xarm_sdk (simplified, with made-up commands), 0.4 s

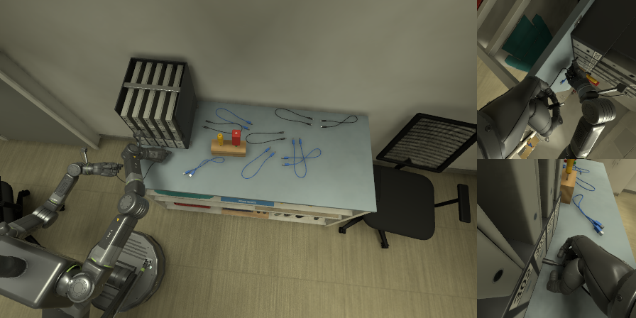R 727 -141 16, 43 19 -88, 16 -98 -13, 18, tips 17 24 107, 17 70 107, 6 43 75, -10 40 66, -22 39 59. L 550 0 101, 13 -86 49, -42 40 82, 0, tips 15 -35 106, 19 -55 107, 7 -45 63, -10 -43 56, -22 -42 51. Base. Camera 336 -721 1354, 34 11 -93, 32 -95 1
right.set_servo_cartesian([727.3, -140.5, 16.3, -171.6, -26.8, 5.5])
right.set_gripper_position(157)
right.move_thumb(17.2, 23.8, 106.6)
right.move_index(17.2, 69.7, 107.2)
right.move_middle(6.5, 43.3, 74.5)
right.move_ring(-10.1, 40.2, 65.9)
right.move_little(-21.6, 39.1, 59.3)
left.set_servo_cartesian([550.1, -0.4, 101.2, 58.9, -17.8, 19.0])
left.set_gripper_position(0)
left.move_thumb(15.5, -35.0, 105.8)
left.move_index(18.7, -55.4, 107.5)
left.move_middle(6.5, -44.6, 62.9)
left.move_ring(-10.3, -43.0, 55.5)
left.move_little(-22.0, -41.6, 50.6)
base.move(0.0, 0.0, 0.0)

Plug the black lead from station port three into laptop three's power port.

right.set_servo_cartesian([712.6, -146.9, 40.4, -171.7, -26.7, 6.0])
right.set_gripper_position(156)
right.move_thumb(17.1, 23.8, 106.6)
right.move_index(17.2, 69.7, 107.3)
right.move_middle(6.5, 43.3, 74.6)
right.move_ring(-10.1, 40.3, 65.5)
right.move_little(-21.0, 39.2, 58.9)
left.set_servo_cartesian([550.0, -0.4, 101.3, 58.9, -17.8, 19.0])
left.set_gripper_position(2)
left.move_thumb(15.9, -38.2, 104.5)
left.move_index(19.7, -49.5, 103.7)
left.move_middle(6.5, -44.6, 62.8)
left.move_ring(-10.4, -43.2, 55.1)
left.move_little(-21.6, -41.6, 50.7)
base.move(0.0, -0.1, 0.0)
